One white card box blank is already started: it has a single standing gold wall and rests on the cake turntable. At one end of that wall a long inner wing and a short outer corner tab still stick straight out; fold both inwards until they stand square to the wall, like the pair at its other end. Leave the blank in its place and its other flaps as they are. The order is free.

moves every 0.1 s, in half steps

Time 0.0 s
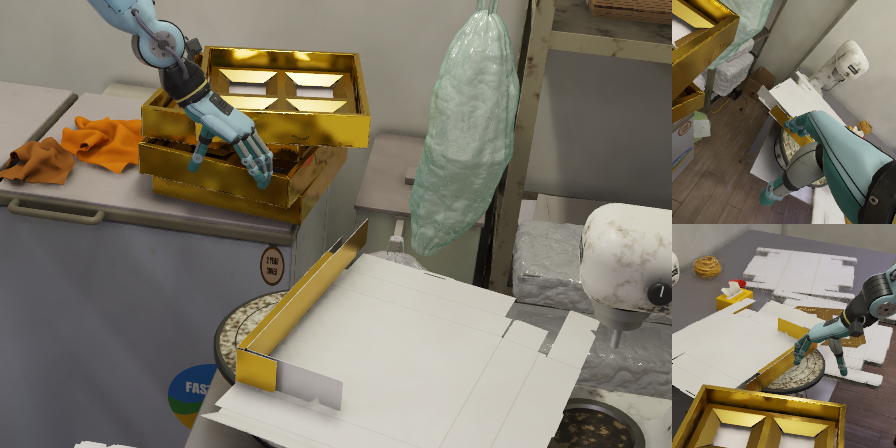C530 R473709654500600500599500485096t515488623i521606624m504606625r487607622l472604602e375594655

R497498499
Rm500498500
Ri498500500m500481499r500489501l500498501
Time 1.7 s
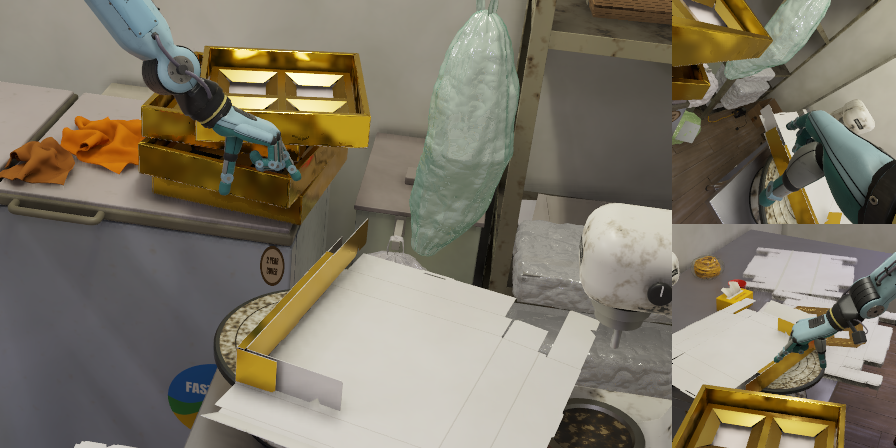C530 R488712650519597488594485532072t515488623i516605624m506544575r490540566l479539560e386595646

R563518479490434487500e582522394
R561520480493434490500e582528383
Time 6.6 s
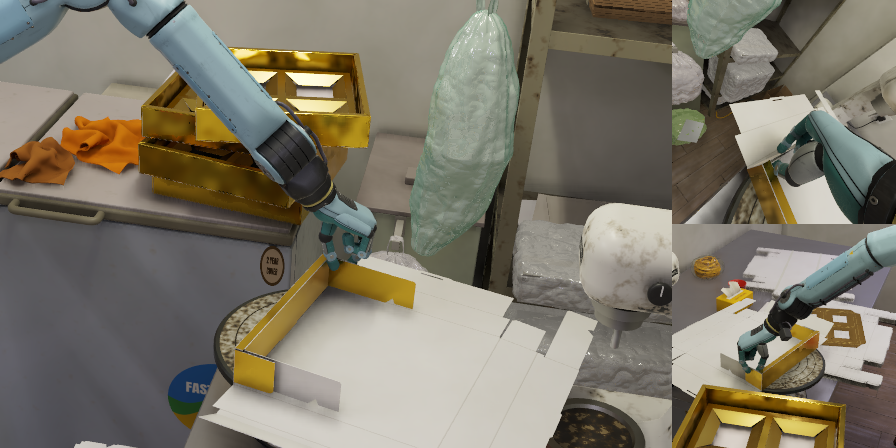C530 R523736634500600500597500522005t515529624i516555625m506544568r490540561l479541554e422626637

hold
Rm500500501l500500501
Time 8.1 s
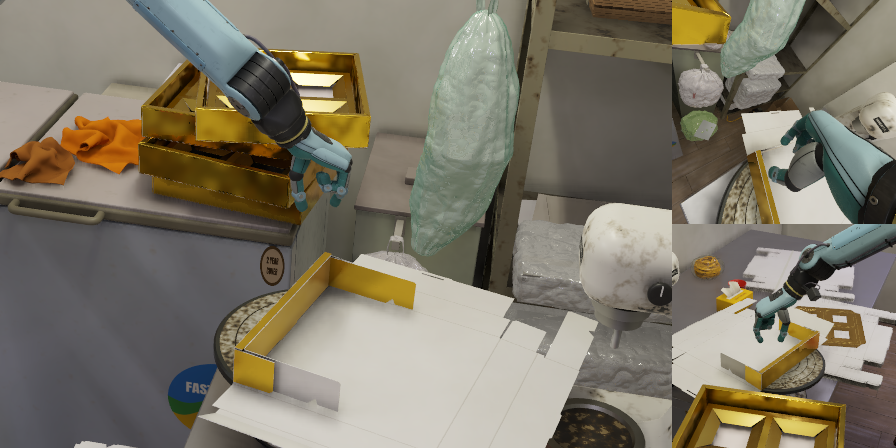C530 R510709633500600500593500536023t515519624i515571625m506544571r490540565l479539558e406607635

Rt500502500m500500502
Rm500500502r500500501
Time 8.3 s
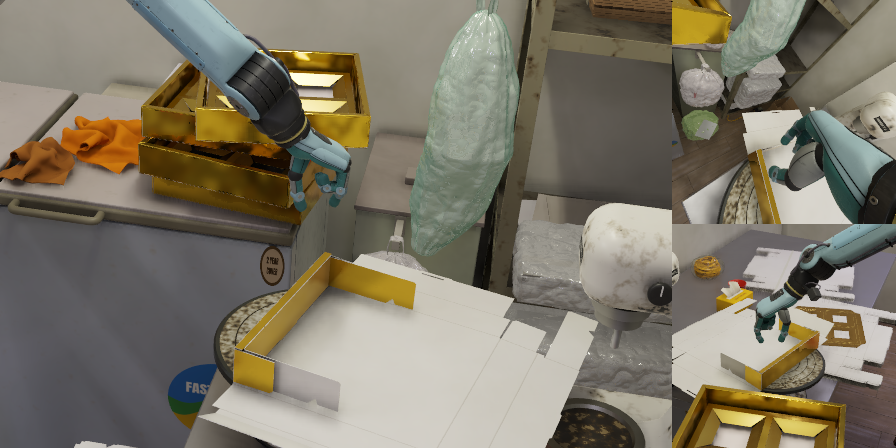C530 R510709633500600500593500536023t515520624i515572625m506544572r490540565l479539559e406607635

hold
Ri500501500m500500501
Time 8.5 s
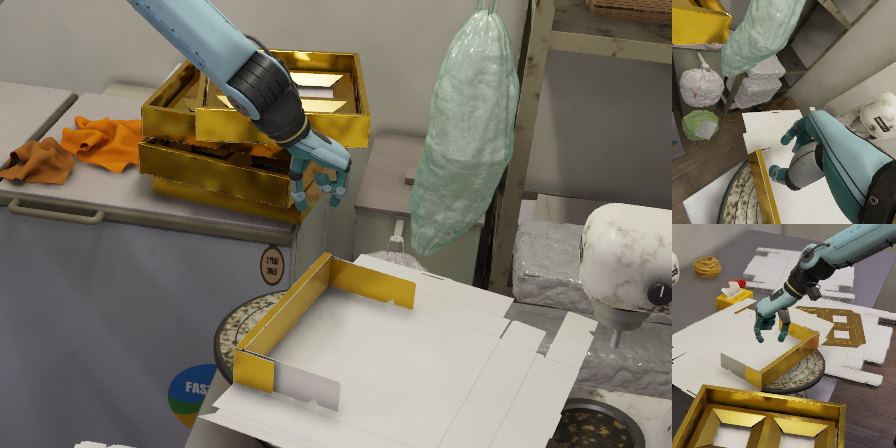C530 R510709633500600500593500536022t515521624i515572625m506544573r490540566l479539559e406607635

hold
hold
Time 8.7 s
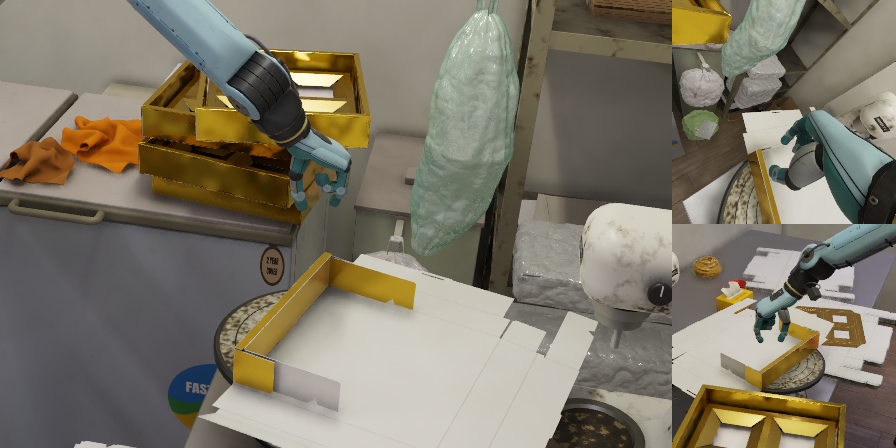C530 R510709633500600500593500536022t515521624i515573625m506544574r490540566l479539559e406607635

hold
hold
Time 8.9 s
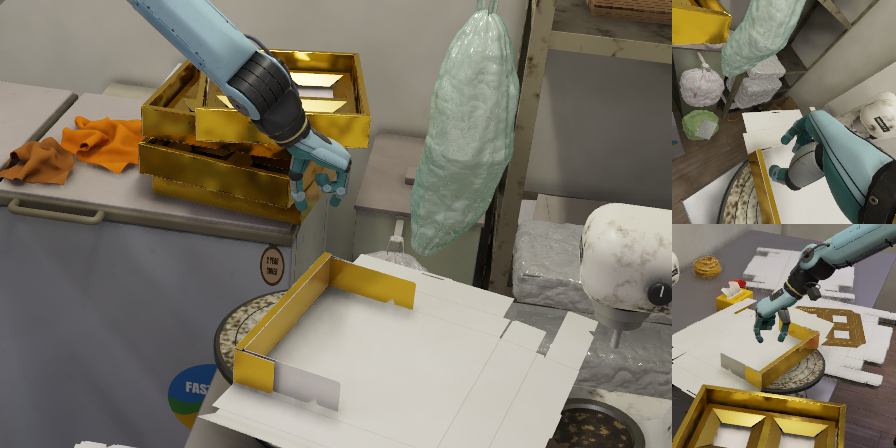C530 R510709633500600500593500536022t515521624i515573625m506544574r490540566l479539559e406607635

hold
hold
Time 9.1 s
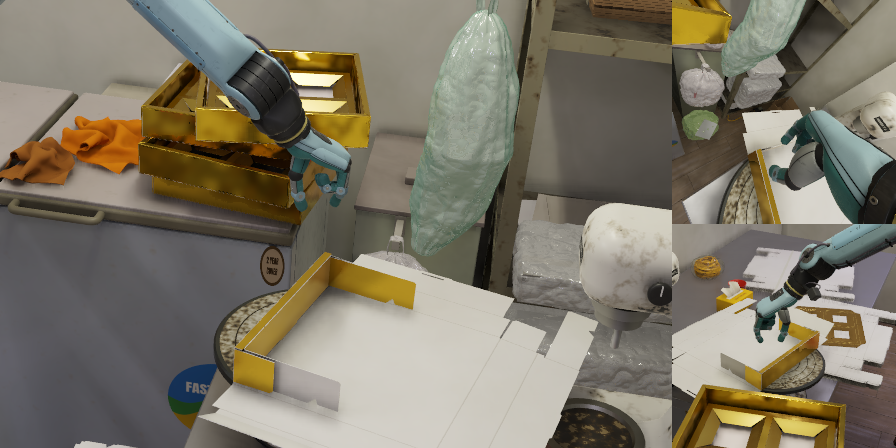C530 R510709633500600500593500536022t515521624i515573625m506544574r490540566l479539559e406607635

done
